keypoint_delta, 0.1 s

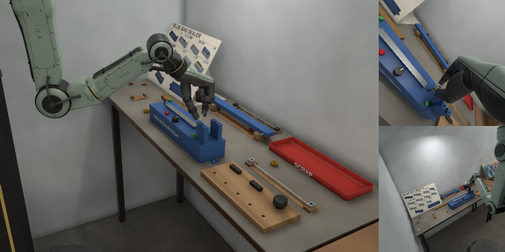R 44 537 1215, 18 97 -19, 77 -2 63, 5, tips 20 39 149, 21 72 150, 8 54 76, -13 52 67. Base. Camera 671, 1 43 90, 100 -2 0

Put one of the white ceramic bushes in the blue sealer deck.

R500500500504500503496500497t501506499i501494498m500500501r500499500 B500500500
